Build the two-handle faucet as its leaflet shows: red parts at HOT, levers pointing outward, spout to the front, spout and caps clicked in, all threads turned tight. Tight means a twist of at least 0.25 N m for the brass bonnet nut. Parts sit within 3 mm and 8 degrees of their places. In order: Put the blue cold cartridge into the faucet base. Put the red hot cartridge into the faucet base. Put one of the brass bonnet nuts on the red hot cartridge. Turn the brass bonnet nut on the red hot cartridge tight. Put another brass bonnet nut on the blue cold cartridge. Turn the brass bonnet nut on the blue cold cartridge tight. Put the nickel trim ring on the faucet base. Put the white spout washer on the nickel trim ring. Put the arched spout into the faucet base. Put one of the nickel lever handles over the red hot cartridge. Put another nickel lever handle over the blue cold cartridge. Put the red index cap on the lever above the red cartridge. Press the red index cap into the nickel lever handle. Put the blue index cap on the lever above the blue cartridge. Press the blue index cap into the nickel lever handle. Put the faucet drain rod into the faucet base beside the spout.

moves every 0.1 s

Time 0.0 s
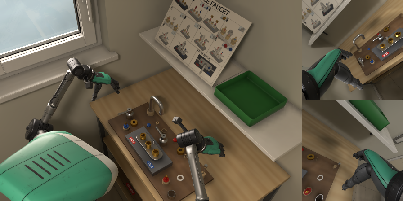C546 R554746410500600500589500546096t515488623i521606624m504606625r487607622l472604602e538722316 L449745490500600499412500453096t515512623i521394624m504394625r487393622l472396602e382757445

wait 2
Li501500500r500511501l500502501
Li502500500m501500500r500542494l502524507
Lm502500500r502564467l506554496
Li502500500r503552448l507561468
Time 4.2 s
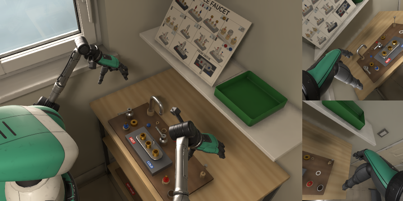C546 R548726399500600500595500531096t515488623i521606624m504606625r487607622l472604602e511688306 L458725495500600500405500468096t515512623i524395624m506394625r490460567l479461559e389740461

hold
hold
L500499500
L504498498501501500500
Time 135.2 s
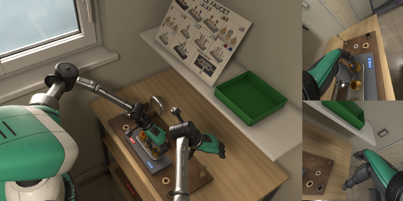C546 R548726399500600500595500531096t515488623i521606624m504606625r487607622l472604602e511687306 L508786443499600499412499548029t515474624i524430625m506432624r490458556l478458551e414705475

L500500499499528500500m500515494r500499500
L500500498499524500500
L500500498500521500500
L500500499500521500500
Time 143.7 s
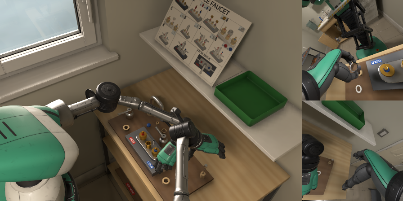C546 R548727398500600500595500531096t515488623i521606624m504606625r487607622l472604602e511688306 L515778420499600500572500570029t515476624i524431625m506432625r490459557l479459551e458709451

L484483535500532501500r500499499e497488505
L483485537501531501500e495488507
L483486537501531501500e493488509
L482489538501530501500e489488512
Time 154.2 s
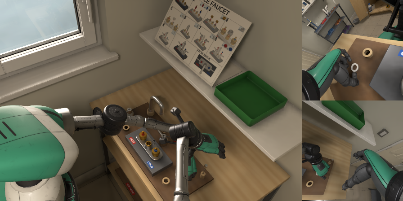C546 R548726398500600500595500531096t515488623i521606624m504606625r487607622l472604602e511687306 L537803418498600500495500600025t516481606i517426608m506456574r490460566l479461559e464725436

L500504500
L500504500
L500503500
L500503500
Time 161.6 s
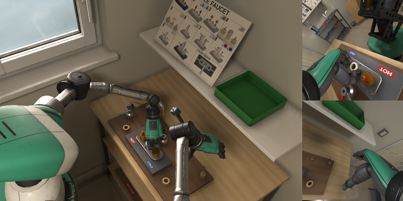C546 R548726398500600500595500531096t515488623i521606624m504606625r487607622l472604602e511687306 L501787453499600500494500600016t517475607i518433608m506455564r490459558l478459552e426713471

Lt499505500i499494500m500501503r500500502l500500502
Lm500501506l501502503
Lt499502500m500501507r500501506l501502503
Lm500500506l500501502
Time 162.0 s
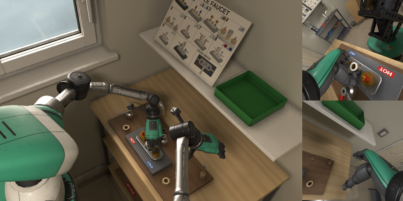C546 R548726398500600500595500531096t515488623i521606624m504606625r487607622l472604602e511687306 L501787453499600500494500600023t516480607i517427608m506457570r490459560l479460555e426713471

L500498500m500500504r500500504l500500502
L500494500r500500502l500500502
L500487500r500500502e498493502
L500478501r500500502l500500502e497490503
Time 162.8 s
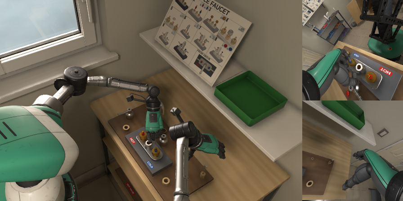C546 R548726398500600500595500531096t515488623i521606624m504606625r487607622l472604602e511688306 L501775455500600500494500600023t516480607i517427608m506457574r490460566l478461559e423708473

L500491504
hold
L500499500
hold
hold
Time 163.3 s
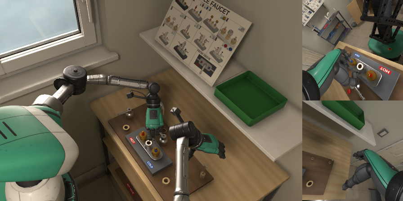C546 R548726398500600500595500531096t515488623i521606624m504606625r487607622l472604602e511688306 L501773456499600500494500600023t516480607i517427608m506457574r490460566l479461559e423707473

Lm500500501
Lt501503505i500495507m500500507
Lt501512514i501484515m499495525
Lt502523517i503474516m499470545
Lt499526511i506477509m499448542
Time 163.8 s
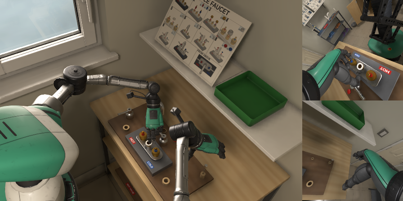C546 R548726398500600500595500531096t515488623i521606624m504606625r487607622l472604602e511688306 L501773456499600500494500600058t518497623i518404625m504443611r490460566l479461559e423707473

Lt498520502i506488502m499448524
Lt498510499i504494499m502463506
Lt499505499i502497499m502482500
hold
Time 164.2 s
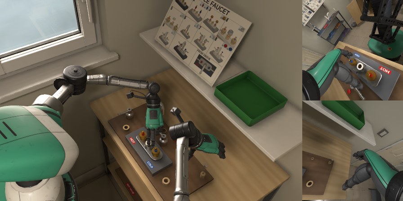C546 R548726398500600500595500531096t515488623i521606624m504606625r487607622l472604602e511688306 L501773456499600500494500600096t515512623i523395624m506395625r490460566l479461559e423707473

hold
L501497505500497500500t500496501i500506501m500505500
L502494512500492500500t500491501i500512501m500511500
L503491519500484500500t500488501i500515501m500512500
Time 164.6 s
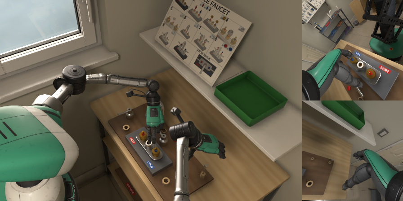C546 R548726398500600501595500531096t515488623i521606624m504606625r487607622l472604602e511688306 L502771459499600500487500599088t516506624i523404626m506401625r490460566l479461559e423707473

L503489525500476500500t499487500i500512500m500512500
L503487529500469500500t499488500i500511500m500512500
L504486530500464500500t500487500i500511500m500512500
L504486529500461499500t500486500i500512500m500512500
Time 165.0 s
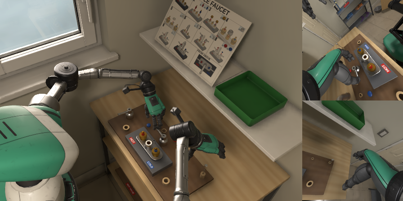C546 R548726399500600500595500531096t515488623i521606624m504606625r487607622l472604602e511688306 L503766471499600499444500583058t515490624i523419626m506416625r490460566l479461559e415705475

L504487528500459499500t500488500i500511500m500512500e471490503
L503488527500459499500t500491500i500505500m500507500e473490502
L504487527500459500500t500498500i500504500m500505500e477490501
L504488527500458500500t500498500m500503500
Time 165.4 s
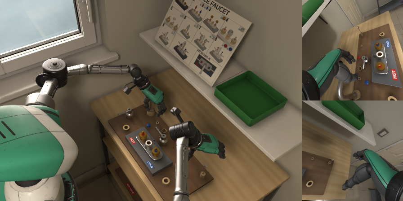C546 R548726398500600500595500531096t515488623i521606624m504606625r487607622l472604602e511687306 L505761483499600499407500537039t515481624i523427626m506426625r490460566l479461559e404701476

L505488527501458499500i500502500m500502500
L504488527501459499500t500494499i500504499m500503499r500500497l500500498
L504488528500460500500t500499500i500501500m500501500r500501500l500500501
L505489529500463500500i500499500r500500501l500500501
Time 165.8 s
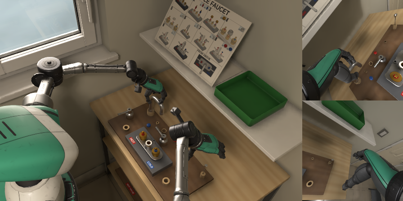C546 R548726398500600500595500531096t515488623i521606624m504606625r487607622l472604602e511687306 L506756494500600498402500480034t515478624i523430625m506428625r490460565l479461559e400699476

L505490529501467500500
L504494527501473500500
L503498523501480500500
L502504514501488500500
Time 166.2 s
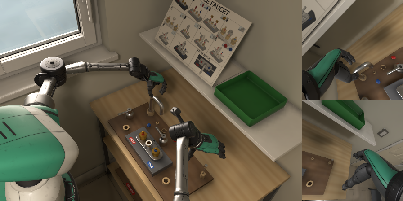C546 R548726399500600500595500531096t515488623i521606624m504606625r487607622l472604602e511687306 L508754505501600499415501447036t515479624i523428625m506428625r490460567l479461560e403699476

L501507506
L500506501
hold
L500500500500499500500
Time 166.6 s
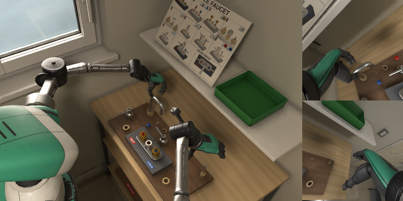C546 R548726398500600500595500531096t515488623i521606624m504606625r487607622l472604602e511687306 L508756505501600499416501445036t515479624i523428625m506428625r490460567l479461560e404700476

hold
hold
L500503499501499501500
L500507498501497501500
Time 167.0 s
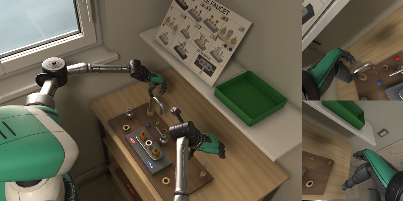C546 R548726398500600500595500531096t515488623i521606624m504606625r487607622l472604602e511687306 L508757505500600500417500444036t515479624i523428625m506428625r490460567l479461560e404700476

L500512498
L500514500
L499515500
L499514500
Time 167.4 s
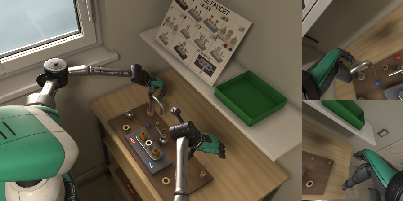C546 R548726399500600500595500531096t515488623i521606624m504606625r487607622l472604602e511687306 L508763505500600500418500442036t515479624i523428625m506428625r490460567l479461560e405701476

L500510500
L500507500
hold
hold
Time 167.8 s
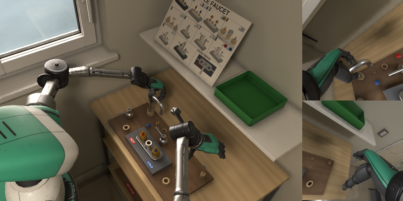C546 R548726398500600500595500531096t515488623i521606624m504606625r487607622l472604602e511687306 L508766505500600500418500442036t515479624i523428625m506428625r490460567l479461560e406702476

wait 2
Lt500497500i500503500m500503500
Lt500495500i500505500m500505500
hold
Lt500496500i500505500m500505500
Lt500496500i500505500m500505500
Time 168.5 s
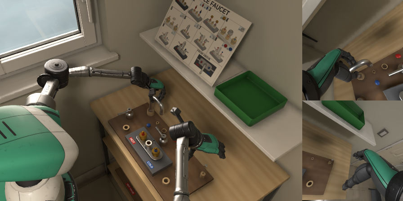C546 R548726398500600500595500531096t515488623i521606624m504606625r487607622l472604602e511687306 L508766505500600500418500442026t515474624i523433625m506433625r490460567l479461560e406702476

Lt500496500i500505500m500505500
L500500500t500496500i500505500m500505500
Lt500496500i500505500m500505500
Lt500494499i500503499m500502499r500500499
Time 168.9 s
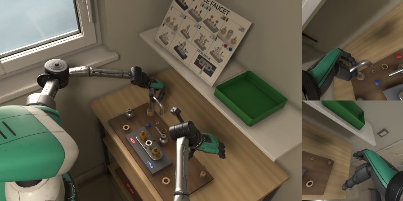C546 R548726398500600500595500531096t515488623i521606624m504606625r487607622l472604602e511687306 L508766505500600500418500442018t515472625i524439626m507439626r490460567l479461560e406702476

Lt502481494i499508497m499508496r500500497l500500498
Lt503469487i498514494m499513493l501500497
Lt504466484i497516493m499515492r500500497
L500498500t504466485i497518493m499517492r500500497l501499497
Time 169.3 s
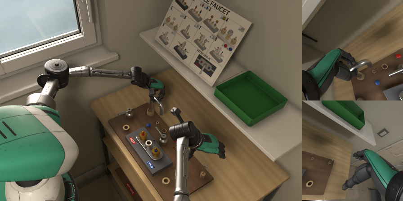C546 R548726399500600500595500531096t515488623i521606624m504606625r487607622l472604602e511687306 L508766505500600500418500442015t515468624i524439625m506439625r490460563l479461557e406702476

L500492500t504467485r500500497
L500485500r500500497l500500498
L500477499500501500500r500500497l500500498
L499473496500503500500e497491501
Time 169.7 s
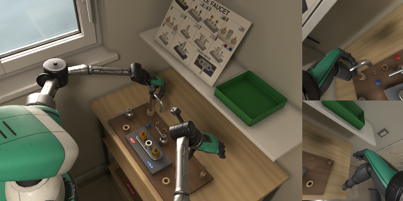C546 R548726399500600500595500531096t515488623i521606624m504606625r487607622l472604602e511687306 L508759505500600500418500443015t515469624i524439625m506439625r490460560l479460554e405701476

L496472488500509500500r500499497l500499498
L494473479500515500500
L491477470499522500500l500499498
L489480464499528500500
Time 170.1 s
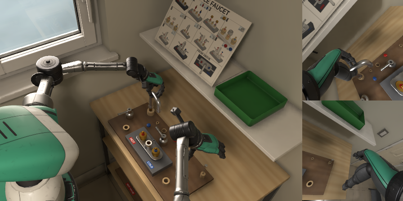C546 R548726399500600500595500531096t515488623i521606624m504606625r487607622l472604602e511687306 L506751497500600500408500460015t515469624i524439625m506439625r490459557l478459552e400698476

L488484461499532500500r500499499
L489486461498534501500
L490488462498535501500
L490490462498535501500r499499499
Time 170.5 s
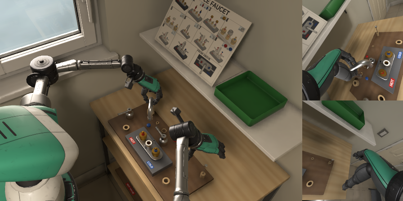C546 R548726399500600500595500531096t515488623i521606624m504606625r487607622l472604602e511687306 L501744480499600499401499513015t515469624i524439625m506439625r490458557l478459552e395697475

L489491462498535500500
L489492462498535501500
L489492460498535501500
L488494459498533501500
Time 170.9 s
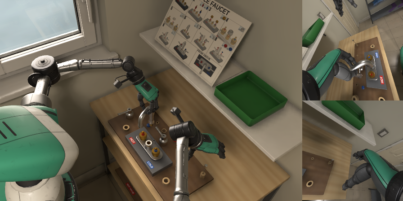C546 R548726399500600500595500531096t515488623i521606624m504606625r487607622l472604602e511687306 L496741464498600498419499558015t515469624i524439625m506439625r490458556l478459551e396697476

L488495460498529501500
L489498462499525502500
L491501468499519502500
L493505476499513501500
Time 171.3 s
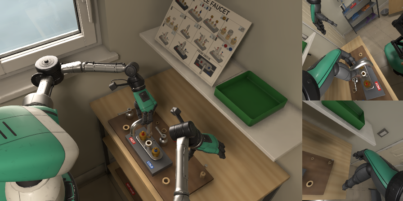C546 R548726398500600500595500531096t515488623i521606624m504606625r487607622l472604602e511687306 L492741450495600498441499581015t515469624i524439625m506439625r490458556l478459551e400698476

L496508487499507500500
L498509495
L500506499
hold
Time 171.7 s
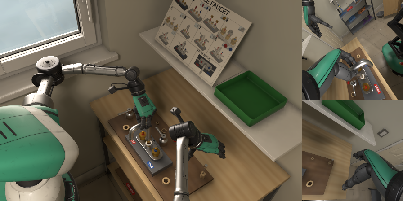C546 R548726399500600500595500531096t515488623i521606624m504606625r487607622l472604602e511687306 L491744447495600498445499583015t515469624i524439625m506439625r490458556l478459551e400698476

L500499500
hold
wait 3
L500501499500501500500
L500503499501502500500
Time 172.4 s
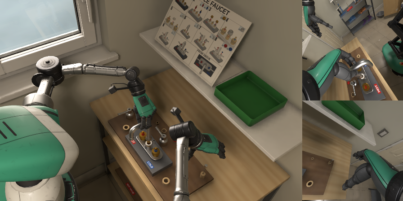C546 R548726399500600500595500531096t515488623i521606624m504606625r487607622l472604602e511687306 L491744447495600498445499583015t515469624i524439625m506439625r490458556l478459551e400698476

L500505499
L500505500
L499505500
L499505500
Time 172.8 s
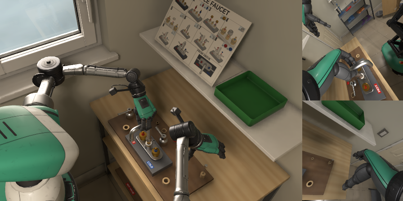C546 R548726399500600500595500531096t515488623i521606624m504606625r487607622l472604602e511687306 L492747447495600499446499584015t515469624i524439625m506439625r490458556l478459551e401699476

L499505499
L500504499
L500504499e500498500
L500505500e500498500
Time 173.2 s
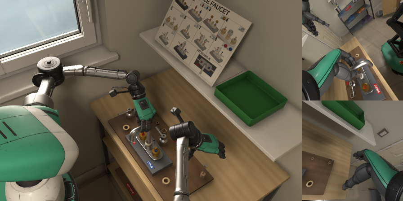C546 R548726399500600500595500531096t515488623i521606624m504606625r487607622l472604602e511687306 L491749447495600499446498584015t515469624i524439625m506439625r490458556l478459551e401699476

L500504500e501499500
L499505500
L500503500
L500503500
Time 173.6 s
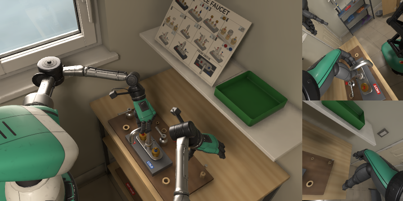C546 R548726399500600500595500531096t515488623i521606624m504606625r487607622l472604602e511687306 L491751447495600499446499584015t515469624i524439625m506439625r490458556l478459551e401699476

L500502500
L499502499
hold
hold
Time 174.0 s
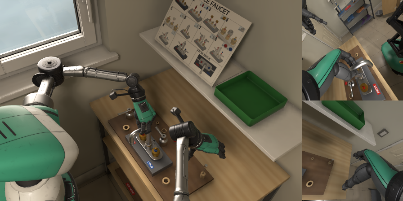C546 R548726399500600500595500531096t515488623i521606624m504606625r487607622l472604602e511687306 L491752447495600499446499584015t515469624i524439625m506439625r490458556l478459551e401699476

hold
L500500500500501500500i496519493r500499500
L500502501500502500500
L500504501
L500506501
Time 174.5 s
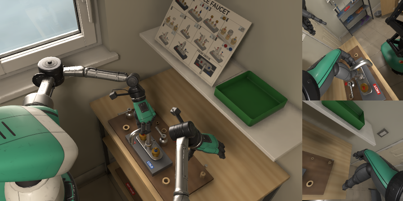C546 R548726398500600501595500531096t515488623i521606624m504606625r487607622l472604602e511687306 L491753447495600498447499585015t515469624i522439626m505439625r490457556l478459551e401699476

L500508501
L500510501t503468485i499519492
L500511502
L501512503
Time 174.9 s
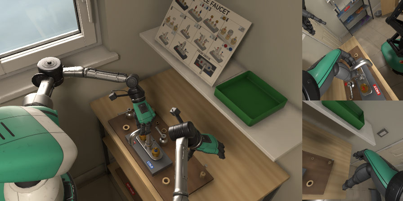C546 R548726398500600501595500531096t515488623i521606624m504606625r487607622l472604602e511687306 L491753447496600498447499585014t516469624i524439625m506440624r490457556l478459551e401699476

Lt503467485i497517493m500515493
hold
hold
L500506502t501482494i500509497m499508497
L500501502t500501500i501500500m499500500
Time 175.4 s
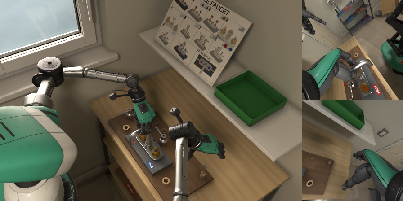C546 R548726398500600501595500531096t515488623i521606624m504606625r487607622l472604602e511687306 L491753447496600499447499585015t516469624i523439625m507440624r490457556l478459551e401699476

L500500502i501499500m499500500
Lt500502500i500499500m500499500
L499495501t500502500i500499500m500499500
L500489501t500502500i500498500m500498500
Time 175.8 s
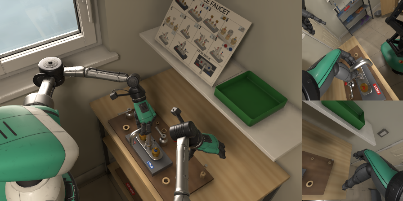C546 R549726399500600500595500531096t515488623i521606624m504606625r487607622l472604602e511687306 L492753447495600499447499585019t516471624i524436625m506438625r490457556l478459551e401699476

L505486504500497499500t499507500i500492499m500491499r500502503l500501502
L511489508500493499500t499507501i500491500m500490500r500503504l501503503
L520496515500487500500i500493500r500502506l501502505
L527503519500481500500r500500504
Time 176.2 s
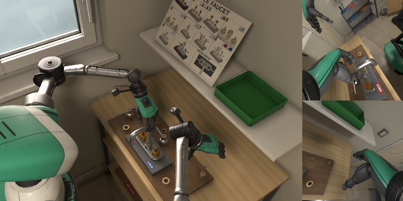C546 R548726398500600501595500531096t515488623i521606624m504606625r487607622l472604602e511687306 L496749451496600498439499580036t515479624i524428625m506428625r490460560l479461555e403699476

L530510522501475499500r500500503l500500503
L530515522501471499500r500500502e507499500
L528520520501469498500r500500502l500500502
L525523518502468498500r500500502
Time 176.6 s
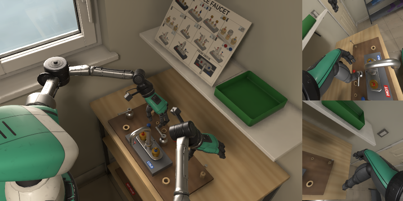C546 R548726399500600500595500531096t515488623i521606624m504606625r487607622l472604602e511687306 L508754460497600497414499550037t515479625i524427625m506427625r490460564l478461558e407699476

L521529515502468499500r500500502l501500502
L518533513502469499500
L513537510502471498500r500500501
L509538506501474498500
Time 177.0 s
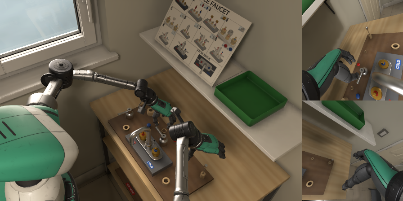C546 R548726398500600500595500531096t515488623i521606624m504606625r487607622l472604602e511687306 L516768466499600498400499508037t515479625i524427625m506427625r490460566l479461560e410702476

L505535502501480499500
L502529500501486499500
L500522500501492499500
L500514500
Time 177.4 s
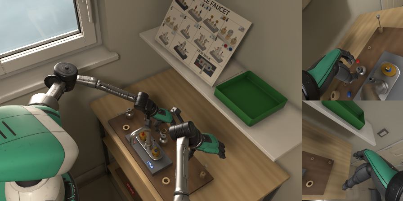C546 R548726398500600500595500531096t515488623i521606624m504606625r487607622l472604602e511687306 L517780467500600499401500486037t515479625i524427625m506427625r490460566l479461560e413705475

L500507500
hold
hold
hold
hold
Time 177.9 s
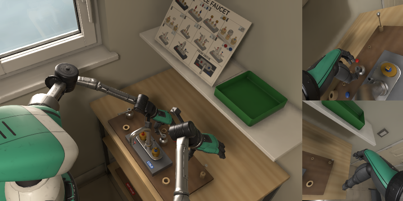C546 R548726398500600500595500531096t515488623i521606624m504606625r487607622l472604602e511687306 L518782467501600499401500486037t515479625i524427625m506427625r490460566l479461560e414706475

L500503501499499501500
L500507502e504498500
L499511502
L500513501
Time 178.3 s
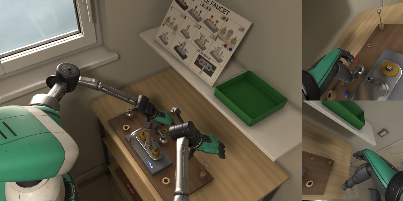C546 R548726398500600500595500531096t515488623i521606624m504606625r487607622l472604602e511688306 L517785467500600498401499485037t515479625i524427625m506427625r490460566l479461560e415706475

L500514500
L500513499
L499510500
L499507500
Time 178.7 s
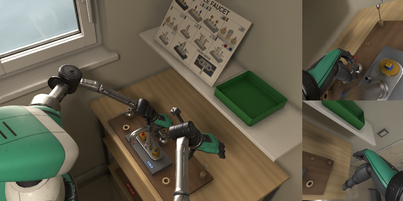C546 R548726398500600500595500531096t515488623i521606624m504606625r487607622l472604602e511687306 L517790467500600498401499485037t515479625i524427625m506427625r490460566l479461560e416708474

hold
hold
hold
Lt500494499i500505500m500504500
hold
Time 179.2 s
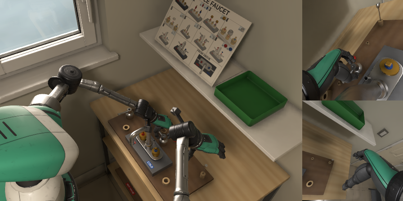C546 R548726398500600500595500531096t515488623i521606624m504606625r487607622l472604602e511688306 L517791467500600498401499485033t515477624i524429625m506429625r490460566l479461560e416708474

Lt500494500i500505500m500504500
Li500505500m500504500
Lt500497500i500505500m500504500
Lt500496500i499500500m500504500
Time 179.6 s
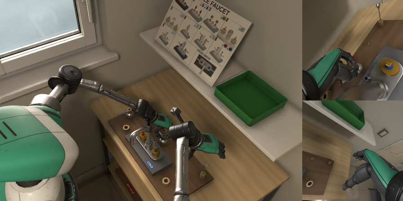C546 R548726398500600500595500531096t515488623i521606624m504606625r487607622l472604602e511688306 L517791467500600498401499485024t515473625i524434626m506434625r490460566l479461560e416708474

Lt499500500i500499500m500504500
Lm500504500
L500500500m500504500
Lm500505500
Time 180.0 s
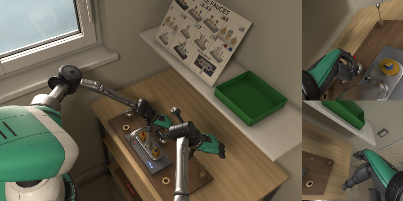C546 R548726398500600500595500531096t515488623i521606624m504606625r487607622l472604602e511688306 L517791467500600499401499485023t515473625i524433626m506437625r490460566l479461560e416708474

Lt500494499i499503499m500501499
Lt501487497i499506499m500503498r500500497l500500498
Lt501489497
Lt501489497m500505498r500500497l501500497
